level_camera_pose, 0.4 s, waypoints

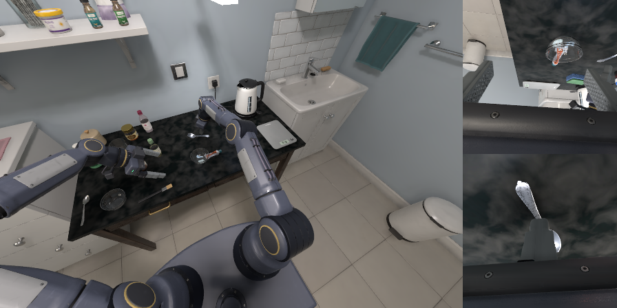R -182 660 688, -28 96 8, -29 0 -96, 0. L -304 537 366, 60 74 31, -45 -1 89, 110. Camera 705, 0 79 62, 100 0 0
R454665422472596508471500404000 L424634341560574531455499589110

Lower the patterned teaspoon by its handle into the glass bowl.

R458669424460592503493500400029
